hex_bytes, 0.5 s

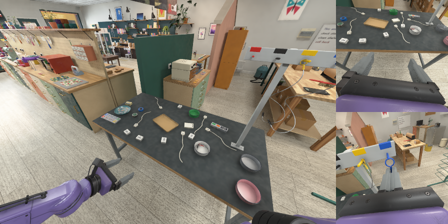R 607 117 377, 61 23 76, 78 0 -63, 4. L -207 525 266, 49 53 70, 78 9 -62, 94. Base. Camera 755, 0 59 80, 100 0 0

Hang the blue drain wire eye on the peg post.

7EE7B8A16800800800FFF800800800800800800000800800800
